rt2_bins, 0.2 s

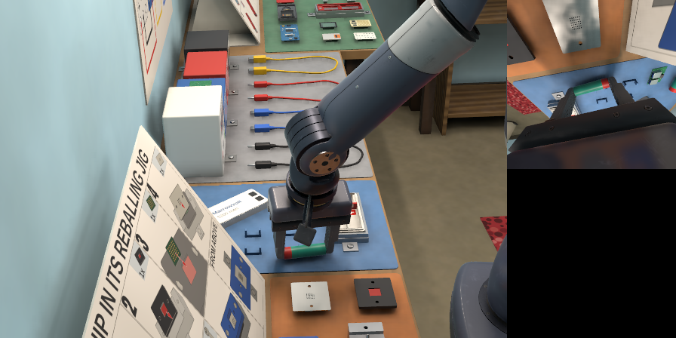R 393 -60 25, 8 -28 -96, 97 25 1, 64. Camera 349 830 695, 11 -85 -51, -99 -11 -4

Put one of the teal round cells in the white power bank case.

0 125 124 147 133 124 111 116
